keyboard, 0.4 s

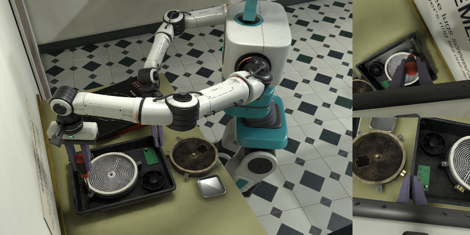R -63 979 923, 15 87 -48, -95 0 -31, 8. L -285 835 692, 0 100 0, -100 0 4, 27. Base. Camera 1035, 0 68 74, 100 0 0

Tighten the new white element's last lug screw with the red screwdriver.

R> x2 L> d1 e47 x27
